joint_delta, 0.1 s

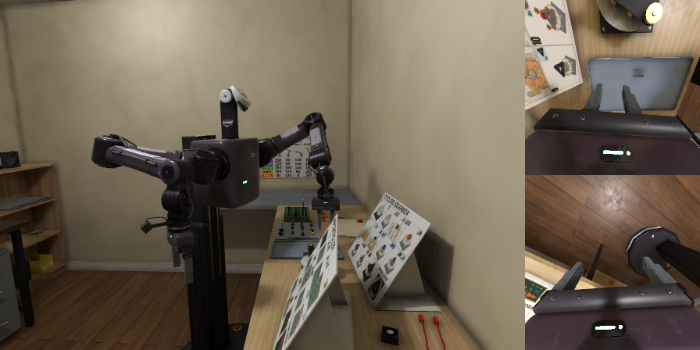R joints 70 137 -78 138 -78 8 -143, 161 -466 145, 0 0 -100, -84 55 0, 110. L joints 123 26 -128 114 -58 18 -82, 427 107 131, 0 -1 -100, -97 -24 0, 36. Torso joints 690. Base. Camera 753 -1120 545, -44 88 -15, 90 44 -3

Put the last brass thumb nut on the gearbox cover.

R500499500499500500500500 L481568509500455478647500 B500500500
